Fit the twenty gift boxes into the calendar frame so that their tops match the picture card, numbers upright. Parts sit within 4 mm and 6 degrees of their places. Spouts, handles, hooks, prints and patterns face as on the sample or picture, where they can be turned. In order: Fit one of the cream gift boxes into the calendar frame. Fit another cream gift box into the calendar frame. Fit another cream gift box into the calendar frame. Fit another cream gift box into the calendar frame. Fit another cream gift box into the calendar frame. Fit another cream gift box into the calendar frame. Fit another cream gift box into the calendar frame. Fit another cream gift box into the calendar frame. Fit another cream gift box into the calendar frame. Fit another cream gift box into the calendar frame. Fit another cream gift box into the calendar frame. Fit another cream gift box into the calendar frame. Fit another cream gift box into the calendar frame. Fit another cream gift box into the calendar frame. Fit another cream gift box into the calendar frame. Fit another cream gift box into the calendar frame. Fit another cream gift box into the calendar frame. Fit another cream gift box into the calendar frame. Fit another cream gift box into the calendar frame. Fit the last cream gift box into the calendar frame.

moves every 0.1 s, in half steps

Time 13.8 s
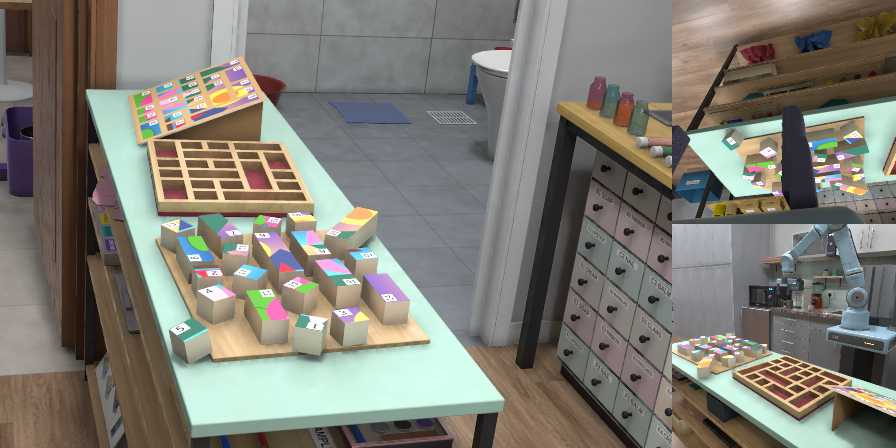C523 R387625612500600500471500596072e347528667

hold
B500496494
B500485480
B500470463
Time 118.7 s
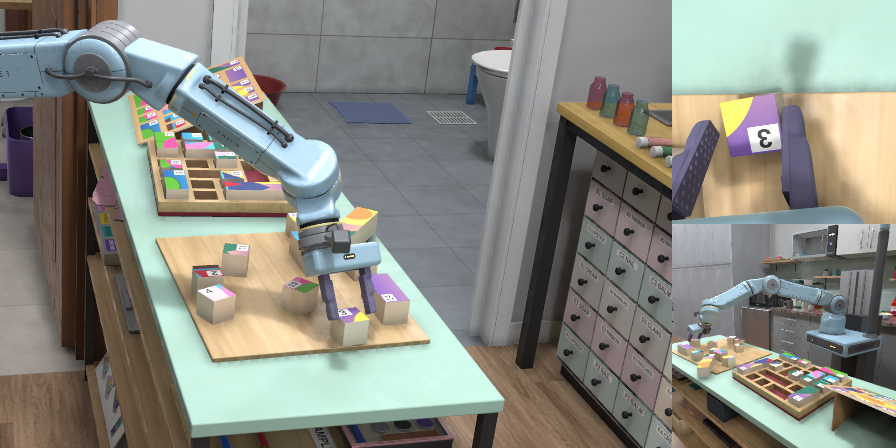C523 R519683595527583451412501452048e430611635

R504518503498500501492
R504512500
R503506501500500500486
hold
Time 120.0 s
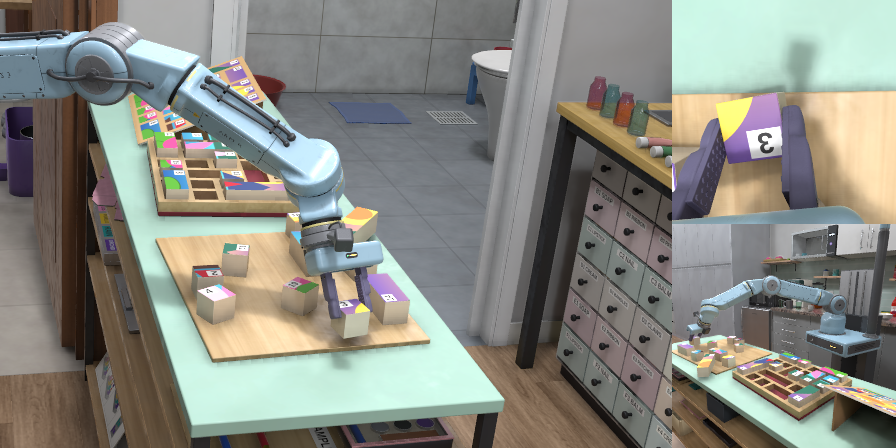C523 R520681596527583451412500452038e430610636

R494442510
R485454520
R468474544
R455490567
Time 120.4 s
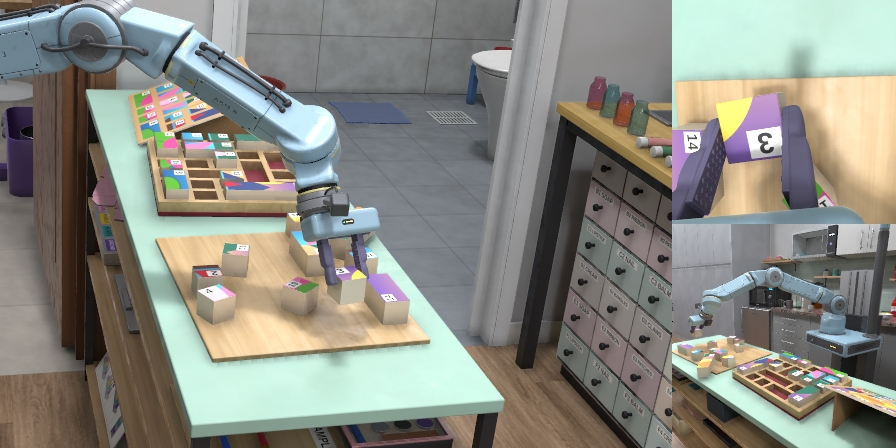C523 R516671601527583451412501452038e427599639

R441496584
R435498594
R433500595e472436556
R432502598501502502500
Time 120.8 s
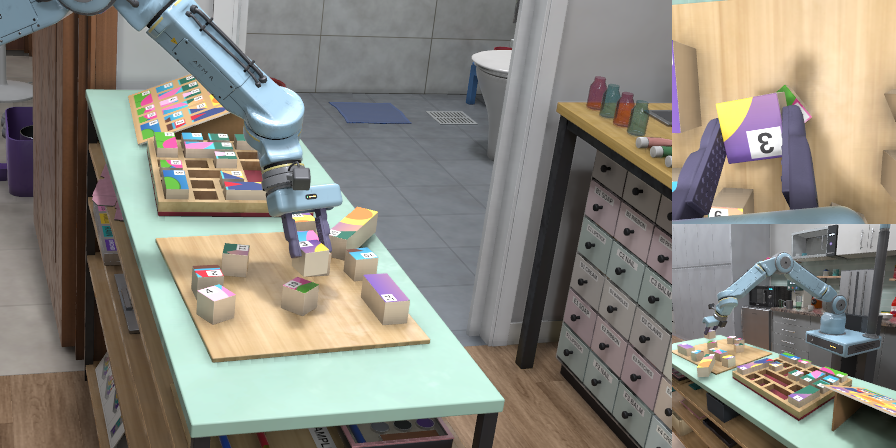C523 R502671620528583451412501452038e421582651

R430500599
R434498597500502500500
R435500596
R433500599
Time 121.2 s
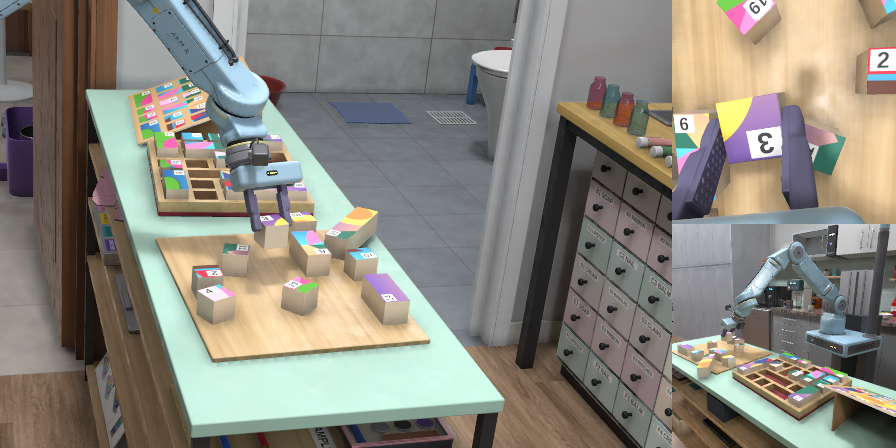C523 R487671641527583451412501453038e414572666

R434500597
R435500594
R443502583
R453510567
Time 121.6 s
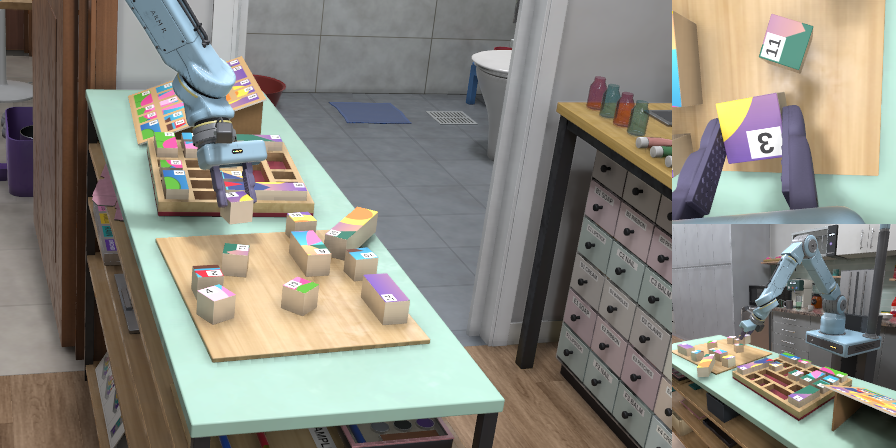C523 R473671661527583451412501453038e407566679

R470526543
R485542523500502500500
R495550509
R497552504
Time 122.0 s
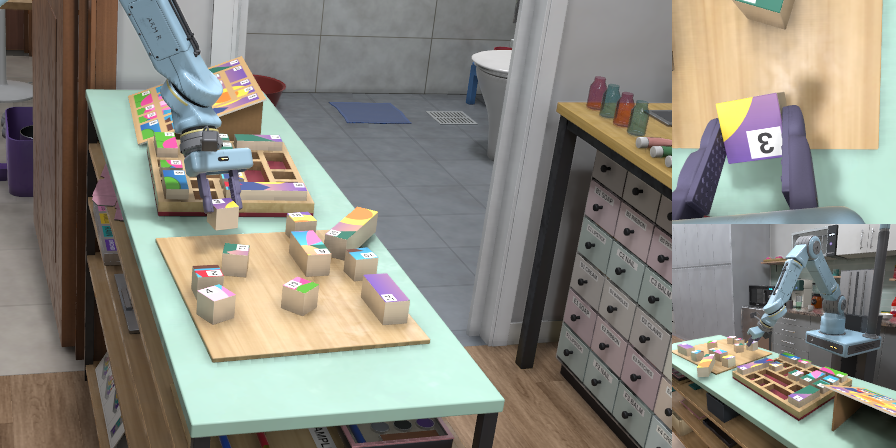C523 R468679668527583451411501453038e409569685

R500536500
R500518500
R500506500
hold
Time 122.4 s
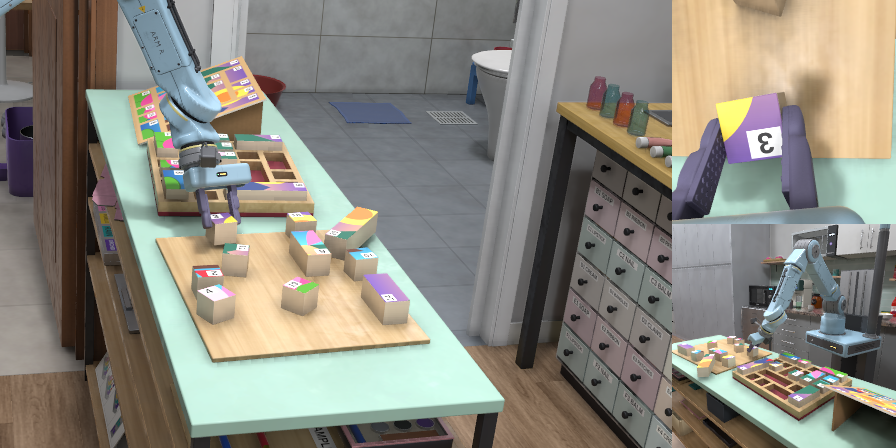C523 R468684668527583451412501453038e411573687

hold
hold
R500502500
R500506500
R500508500499500498500
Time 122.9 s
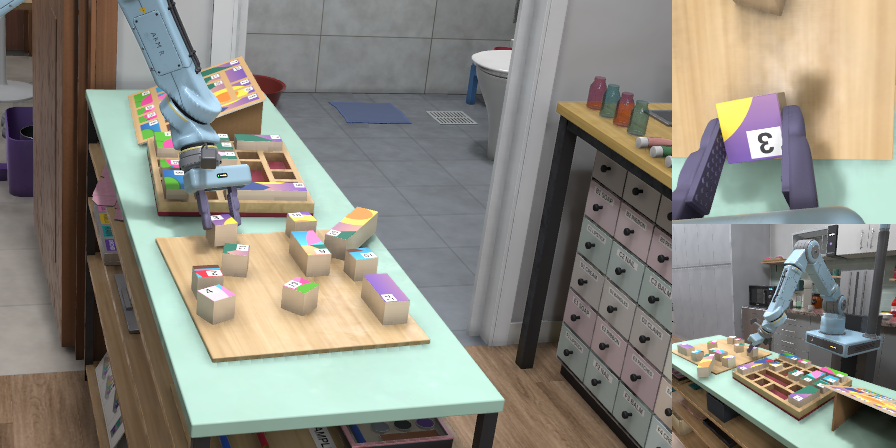C523 R468685668527583451412501453038e412573687

R500508500
R500506500498500501510
hold
hold
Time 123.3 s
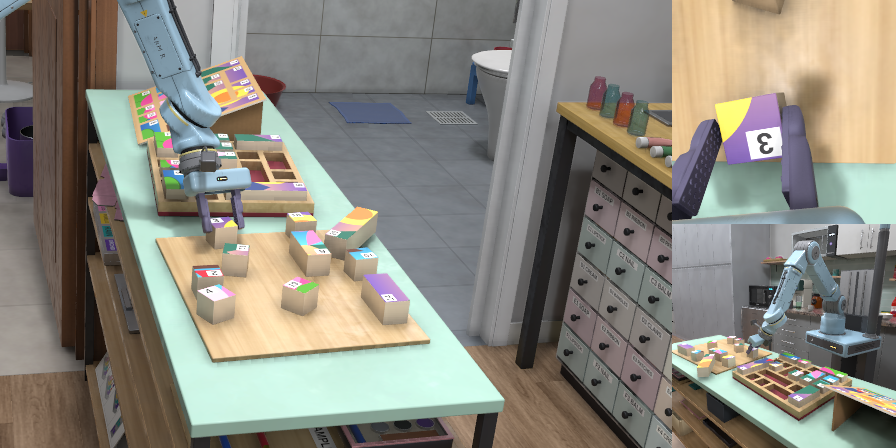C523 R468686668527582450411500454048e412574688

hold
hold
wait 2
R500492500
R500484500
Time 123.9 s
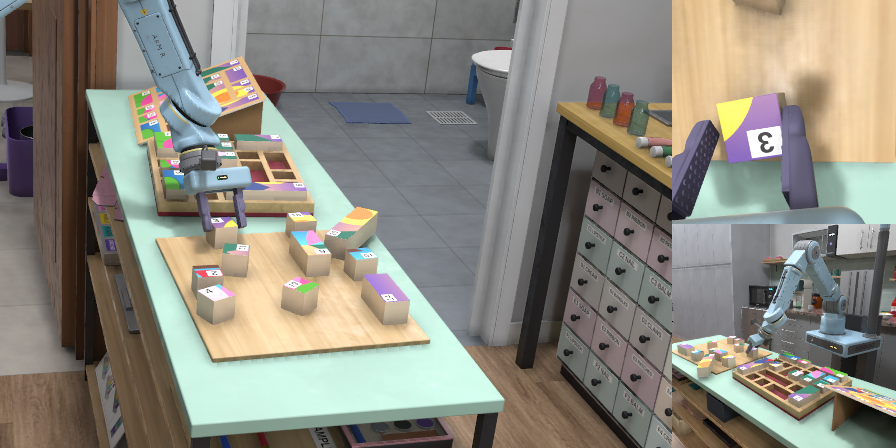C523 R468685668527582450412500453048e412574687

R498468501502500499500
R500456500503500501500
R499462498506500504500
R501478497512500507500
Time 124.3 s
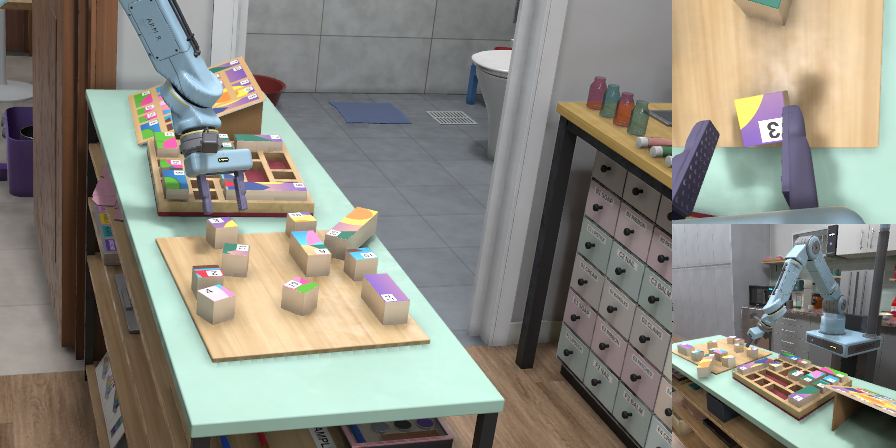C523 R468677668525585453412500453048e409569683

R498492496521500512500
R498500496529500515500
R499502498532500516500
R498502501535500516500
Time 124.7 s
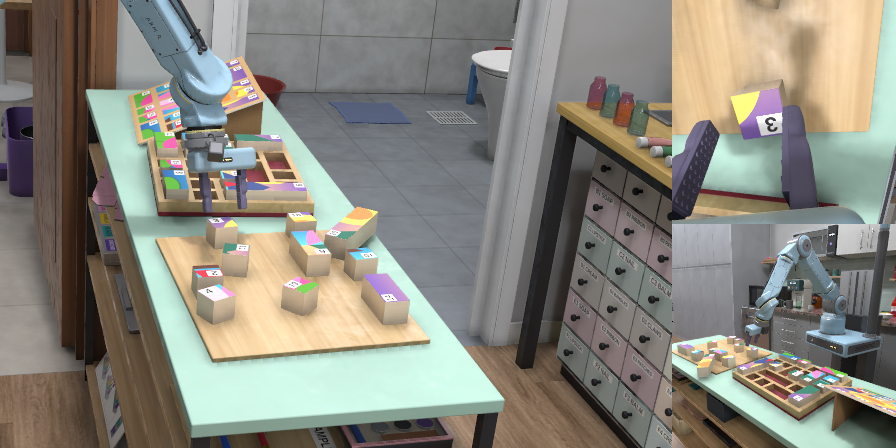C523 R468677667515595472412500453048e409566669

R497502504535500516500
R499502503536502518500
R497502504536502518500
R495502504533500517500
